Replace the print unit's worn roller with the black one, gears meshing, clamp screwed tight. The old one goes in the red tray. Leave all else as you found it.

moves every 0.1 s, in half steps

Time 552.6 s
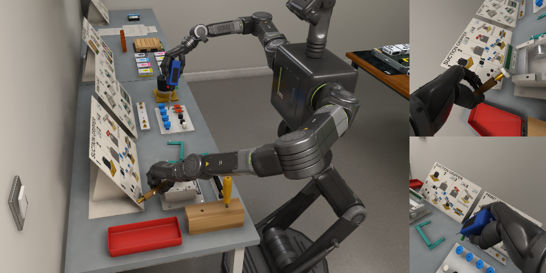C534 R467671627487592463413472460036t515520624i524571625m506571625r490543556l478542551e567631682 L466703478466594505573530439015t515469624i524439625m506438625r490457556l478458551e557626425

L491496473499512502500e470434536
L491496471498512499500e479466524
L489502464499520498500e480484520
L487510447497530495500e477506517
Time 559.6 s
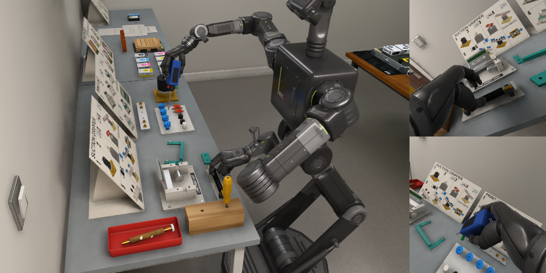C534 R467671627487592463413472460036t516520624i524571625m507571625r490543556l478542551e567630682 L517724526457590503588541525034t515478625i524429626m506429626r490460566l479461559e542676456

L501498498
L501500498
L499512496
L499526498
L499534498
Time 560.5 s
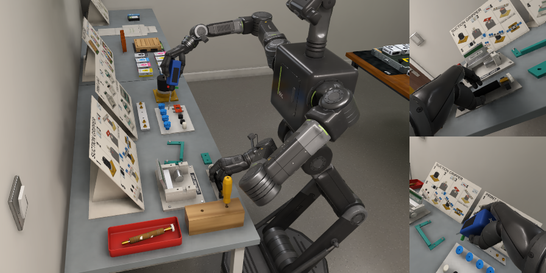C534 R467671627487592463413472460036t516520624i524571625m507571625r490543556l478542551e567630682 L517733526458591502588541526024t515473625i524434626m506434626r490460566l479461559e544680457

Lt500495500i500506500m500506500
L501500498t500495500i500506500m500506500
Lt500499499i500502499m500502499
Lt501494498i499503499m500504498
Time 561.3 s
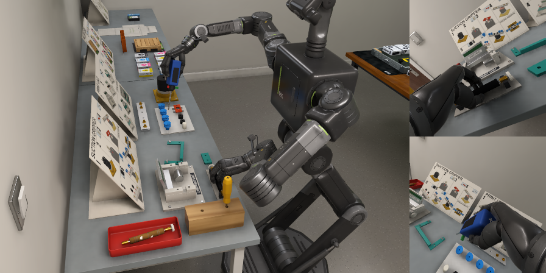C534 R467671627487592463413472460036t516520624i524571625m507571625r490543556l478542551e567630682 L517733526457590502588541526015t515468624i524438625m506438626r490460563l479461557e544680457

Ll500500498
Lm500508497r500500497l500500498
L501500498r500500497l500500498
hold
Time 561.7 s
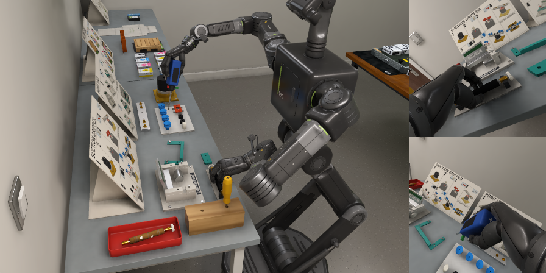C534 R467671627487592463413472460036t516520624i524571625m507571625r490543556l478542551e567630682 L517733526457590502588541526015t515468624i524438625m506438625r490460559l479460554e544681457

Lm500507497r500499498l500499498
hold
L500488500
L500468500r499499499l500499499
L496442499
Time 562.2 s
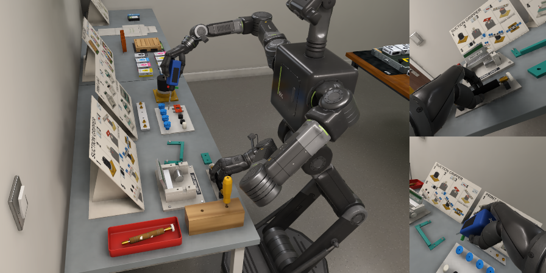C534 R467671627487592463413472460036t516520624i524571625m507571625r490543556l478542551e567630682 L517731526458591502588541526015t515468624i524439625m507438625r490459557l479459552e544680456

L495422497
L479418494t502486496r500499499e479462493
L456426495e476452490
L430444492500500500500e479450486
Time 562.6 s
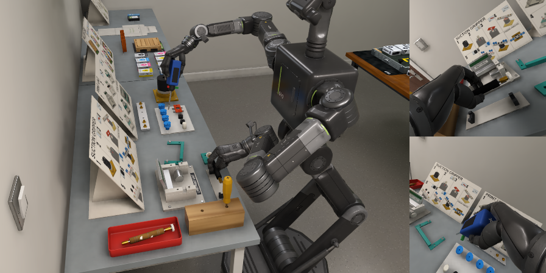C534 R467671627487592463413472460036t516520624i524571625m507571625r490543556l478542551e567630682 L513716526457590502588541526015t515468624i524439625m507438625r490458556l478458551e541673454

L410468489e486456484
L398488486e489462485
L396494486e490468491
L406506488e492478498
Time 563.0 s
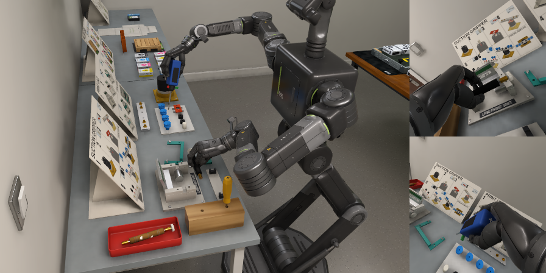C534 R467671627487592463413472460036t516520624i524571625m507571625r490543556l478542551e567630682 L493713524458591502588540526015t515468624i524439625m507438625r490458556l478458551e538665451

L422526490e495494505
L446538492
L476542496
L494532498
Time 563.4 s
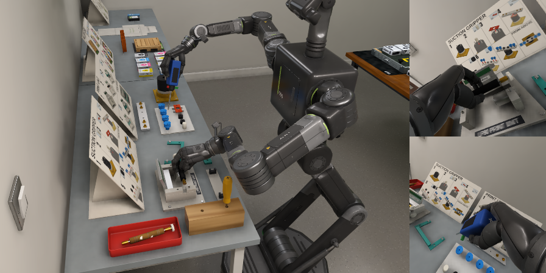C534 R467671627487592463413472460036t516520624i524571625m507571625r490543556l478542551e567630682 L481719523458591502588540526015t515468624i524439625m507438625r490458556l478458551e538665452

L502516499
L502504499
hold
hold
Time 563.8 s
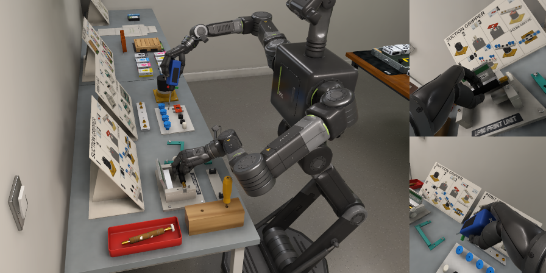C534 R467671627487592463413472460036t516520624i524571625m507571625r490543556l478542551e567630682 L481721523458591502588540526015t515468624i524439625m507438625r490458556l478458551e539667453

L503504497
L503510495502502501500
L503514495
L503514497
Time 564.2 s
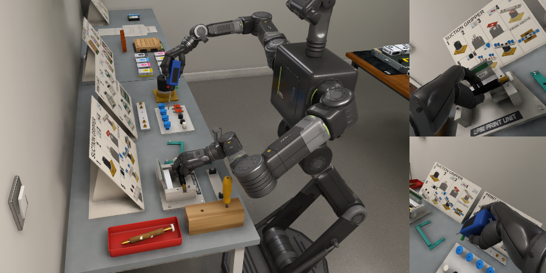C534 R467671627487592463413472460036t516520624i524571625m507571625r490543556l478542551e567630682 L482724522458591503588540525015t515468624i524439625m507438625r490458556l478458551e539668452

L502514499
L501514498t501489497i499505498m499505498r500499500
L501510498t500496499i500502499m500502499
Lt500501500i500499500m500499500r500501500e495498505
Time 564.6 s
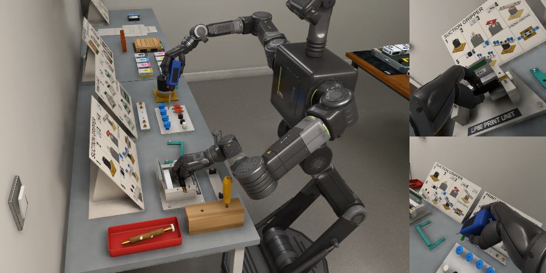C534 R467671627487592463413472460036t516520624i524571625m507571625r490543556l478542551e567630682 L482726522458591503588540525016t515469624i524438625m507438625r490457556l478458551e540670452

L502500501t500501500i500499500m500499500r500501500
Lt500501500i500498500m500498500
Lt500502500i500497500m500497500
Lt500506500i500494500m500494500r500500501l500501501
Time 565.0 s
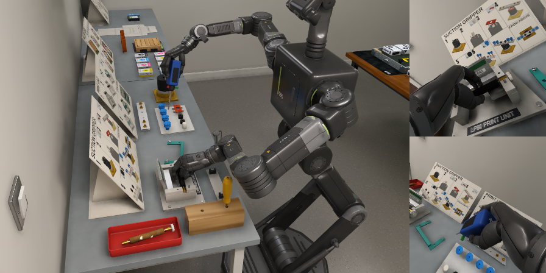C534 R467671627487592463413472460036t516520624i524571625m507571625r490543556l478542551e567631682 L482726522458590503588540525022t515472624i524435625m507435625r490458556l478459551e539669453

Li500494500m500494500r500502503l500501504
Lr500501506l500501503
Lr500501504l501501506
L501486496r500500503
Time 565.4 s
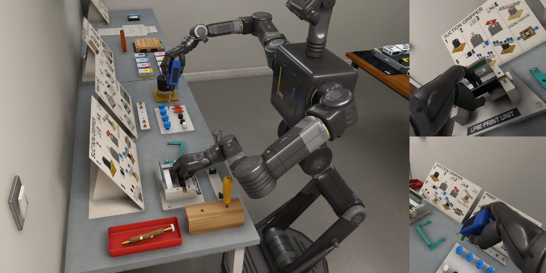C534 R467671627487592463413472460036t516520624i524571625m507571625r490543556l478542551e567631682 L482726522458591503588540525032t515476624i524430625m507430625r490460562l479460557e539669453

L501464496r500500502
L501438504501500498500t500497500m500501500r500500504l500500502e488470497
L499418518501502496500t501493499i499503500m500504499r500500502l500501500e478458505
L497420545502504492500t500498500i500501500m500501500r500500502l500500501e469460523
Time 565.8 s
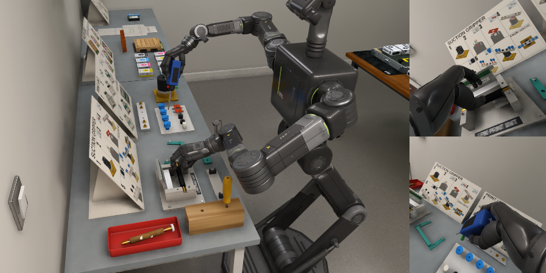C534 R467671627487592463413472460036t516520624i524571625m507571625r490543556l478542551e567630682 L482714525459591504589539525026t515472624i524431625m507432625r490460565l479461559e537664452

L496446573504508485500t501494499i499504500m500503499r500499500l500500499e463476548
L494474596506510479500t500502500i500501500m500501500r500500501l500500501e459486570
L492492603506510477500e463498579
L491496607508512477500e468500585
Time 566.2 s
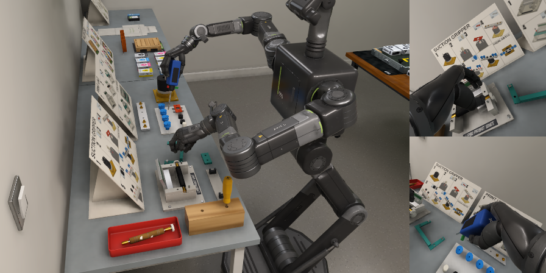C534 R467671627487592463413472460036t516520624i524571625m507571625r490543556l478542551e567630682 L480709544473596509595525520025t515473624i523433625m507433625r490460566l478461560e530661464

L493498606508512477500e474502584
L493498606507512479500
L493500606507510479500e490524593
L492514601507510479500e499532591
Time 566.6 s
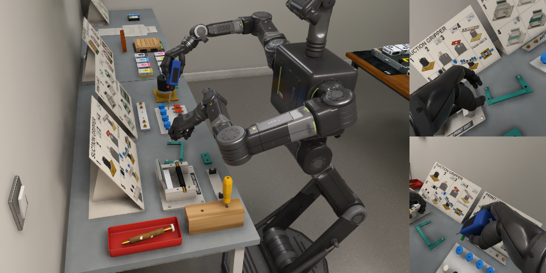C534 R467671627487592464413472460036t516520624i524571625m507571625r490543556l478542551e567630682 L479710566489598515599509513026t515474624i524433625m507433625r490460566l478461560e526662481

L495538590507510481500e503530583
L496562565505508487500e508530566
L499580537504504493500e515536545
L499578512e520542526
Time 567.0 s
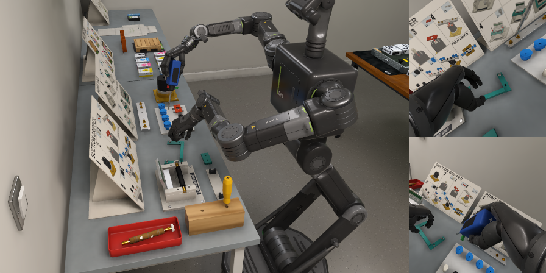C534 R467671627487592463413472460036t516520624i524571625m507571625r490543556l478542551e567630682 L479721578499598518600500509026t515474624i524433625m507433625r490460566l478461560e528669494

L502564501e523546514
L501540496e520540509
L501516496
hold
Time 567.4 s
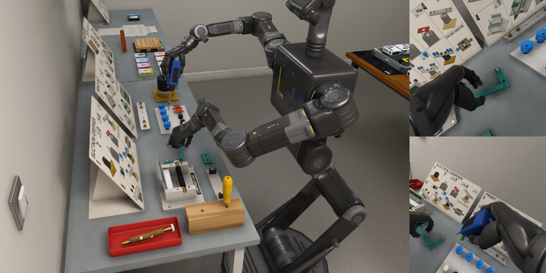C534 R467671627487592463413472460036t516520624i524571625m507571625r490543556l478542551e567630682 L479730578498598519600500509026t515474624i524433625m507433625r490460566l478461560e531676496

hold
hold
L504514499500498500500
L506530502500496500500t500499500i500502500m500502500
L506536502t500496500i500505500m500504500
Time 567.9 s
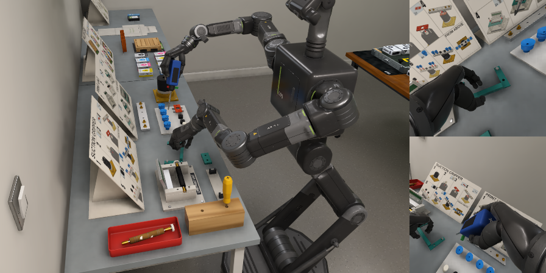C534 R467671627487592463413472460036t516520624i524571625m507571625r490543556l478542551e567630682 L479733578498598519599500510026t515474624i524433625m507433625r490460566l478461560e532677497

L502528499m500504500
L501516496i500505500m500505500
Lt500497500i500505500m500505500
Li500505500m500505500
